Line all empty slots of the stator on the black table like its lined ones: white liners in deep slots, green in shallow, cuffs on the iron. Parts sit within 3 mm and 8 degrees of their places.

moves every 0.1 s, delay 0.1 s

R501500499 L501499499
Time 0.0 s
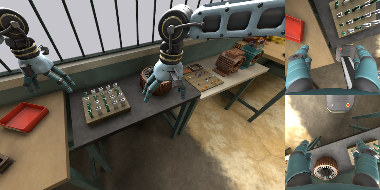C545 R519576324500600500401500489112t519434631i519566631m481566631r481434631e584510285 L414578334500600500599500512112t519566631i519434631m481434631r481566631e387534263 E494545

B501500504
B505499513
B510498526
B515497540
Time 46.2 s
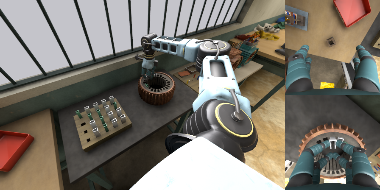C546 R510617400502600502546497589010t519488630i519514630m481506631r481495631e559552341 L365578249500600500566500575112t519566631i519434631m481434631r481566631e393534178 E451546

hold
Rt500504499i500493498m500492497r500508497
Rt500499500i500499500m500501500r500501500
Rt500498500i500502500m500502500r500498500
Rt500496500i500504500m500504500r500496500
Rt500492500i500508500m500512499r500487499
Rt500492500r500487499
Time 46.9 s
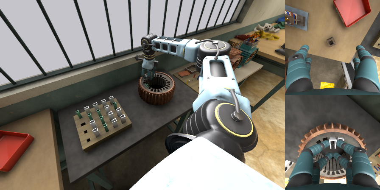C546 R510618400502600502545497589015t519486630i519517631m481509632r481493632e559552341 L365577249500600500566500575112t519566631i519434631m481434631r481566631e393534178 E451546

Rt500497500i500502500
Ri500498500
R500494499m500501500
R500484499
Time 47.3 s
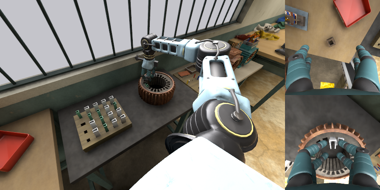C546 R510618400502600502545497589026t519480630i519521631m481519631r481481631e559552341 L365577249500600500566500575112t519566631i519434631m481434631r481566631e393534178 E451546

R498479498498500501500
R494482494495500503500
R491490492492500504500
R489497491492499505500
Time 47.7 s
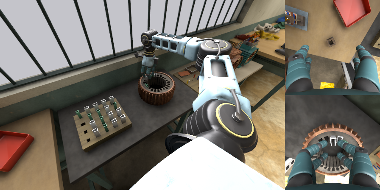C546 R509613399501600500545500589023t519480630i519520631m481520631r481480631e559551341 L365577249500600500566500575112t519566631i519434631m481434631r481566631e393534178 E451546

R492504493494499504500
R495512495e493498502
R499516497498500501500e494499502
R500517498e495503502
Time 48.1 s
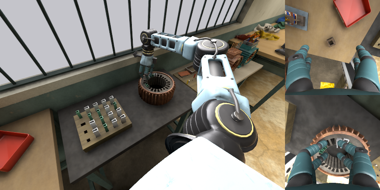C546 R506613397496600492545508589023t519480630i519520631m481520631r481480631e557551342 L365577249500600500566500575112t519566631i519434631m481434631r481566631e393534178 E451546

R501515499t500500501e496504501
R501511499i500502501
hold
Ri500502502
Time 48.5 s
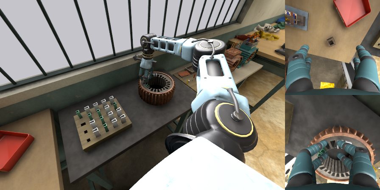C546 R506618397496600492545509589022t519480631i519518630m481520631r481480631e556552342 L365578249500600500566500575112t519566631i519434631m481434631r481566631e393534178 E451546

Ri500503502
hold
R501500499
R501491499500501499500i500503502
R499481498500503499500
